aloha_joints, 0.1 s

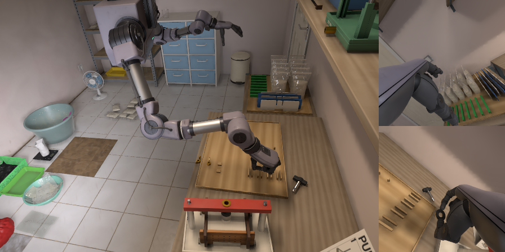R joints 13 33 86 29 -63 5, 545 -498 139, -1 0 -100, 99 -12 0, 12, tips 15 27 108, 22 63 110, 5 44 65, -12 42 58, -28 39 53. L joints -8 51 132 19 -57 39, 499 380 347, 43 0 -90, -90 0 -43, 96, tips 15 12 123, 26 -105 124, 5 -106 125, -16 -106 122, -40 -102 103. Torso joints 558. Base. Camera 347 -1158 872, -8 79 -61, 100 4 -8
[-0.134, 0.895, 2.310, 0.329, -0.988, 0.677, 1.00, 0.015, 0.012, 0.123, 0.026, -0.105, 0.124, 0.005, -0.106, 0.125, -0.016, -0.106, 0.122, -0.040, -0.102, 0.103, 0.232, 0.569, 1.495, 0.507, -1.100, 0.084, 0.13, 0.015, 0.027, 0.108, 0.022, 0.063, 0.110, 0.005, 0.044, 0.065, -0.012, 0.042, 0.058, -0.028, 0.039, 0.053, 0.558, 0.000, 0.000, 0.000]

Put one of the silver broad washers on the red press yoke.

[-0.133, 0.892, 2.310, 0.327, -0.991, 0.674, 1.00, 0.015, 0.012, 0.123, 0.026, -0.105, 0.124, 0.005, -0.106, 0.125, -0.016, -0.106, 0.122, -0.040, -0.102, 0.103, 0.218, 0.716, 1.491, 0.624, -1.092, 0.130, 0.00, 0.016, 0.030, 0.107, 0.022, 0.060, 0.108, 0.005, 0.044, 0.065, -0.012, 0.042, 0.057, -0.027, 0.039, 0.053, 0.558, 0.000, 0.000, 0.000]
